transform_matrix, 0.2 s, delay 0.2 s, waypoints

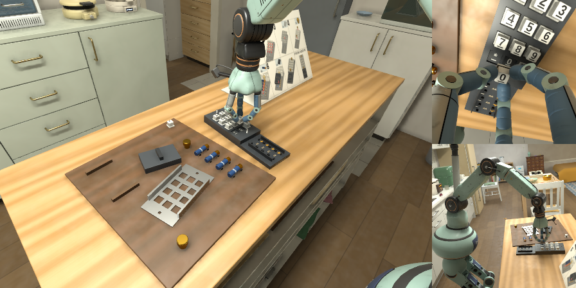R 513 -204 76, 0 0 -100, -22 -97 0, 15, tips 0 -17 146, 14 8 146, -12 7 146. Base. Camera 148 299 467, 52 -57 -63, -72 -70 4
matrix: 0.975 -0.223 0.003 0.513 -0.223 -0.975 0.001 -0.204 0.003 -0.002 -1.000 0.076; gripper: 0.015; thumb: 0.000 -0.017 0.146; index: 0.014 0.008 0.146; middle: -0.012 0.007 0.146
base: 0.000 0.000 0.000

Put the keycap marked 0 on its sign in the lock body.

matrix: 0.962 -0.274 0.002 0.510 -0.274 -0.962 -0.007 -0.214 0.004 0.007 -1.000 0.064; gripper: 0.000; thumb: 0.000 -0.012 0.144; index: 0.007 0.004 0.143; middle: -0.006 0.004 0.143
